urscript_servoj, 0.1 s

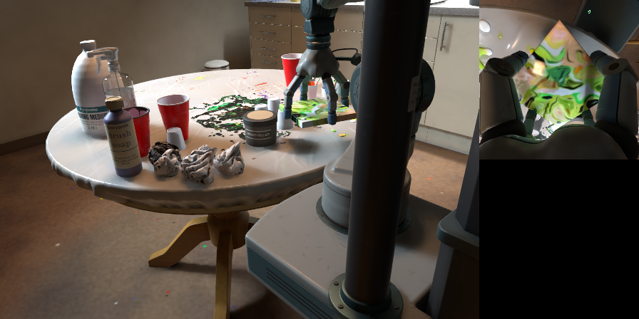R joints 67 -46 -1 125 0 56 -89, 393 -260 98, 0 0 -100, 38 93 0, 146, tips 0 -82 157, 83 0 158, 0 83 157, -83 0 158. Torso joints 465. Camera -255 487 446, 72 -53 -45, -62 -78 -7
servoj([1.1705, -0.7944, -0.0208, 2.1826, 0.0027, 0.9760, -1.5616])
rq_move(22)
set_thumb([0.000, -0.082, 0.157])
set_index([0.083, 0.000, 0.158])
set_middle([0.000, 0.083, 0.157])
set_ring([-0.083, 0.000, 0.158])
set_torso([0.465])

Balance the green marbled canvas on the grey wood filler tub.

servoj([1.1272, -0.7858, -0.0455, 2.1077, 0.0022, 1.0813, -1.5276])
rq_move(46)
set_thumb([0.000, -0.056, 0.160])
set_index([0.045, 0.000, 0.159])
set_middle([0.000, 0.045, 0.159])
set_ring([-0.045, 0.000, 0.159])
